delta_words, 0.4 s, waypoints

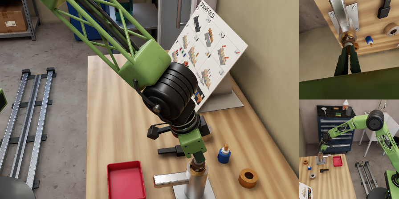R 129 589 494, 36 93 5, -15 0 99, 8. Camera 1616, 0 63 78, 100 0 0

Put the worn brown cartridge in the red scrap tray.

R right 1 up 36 tipaway 0 close 8
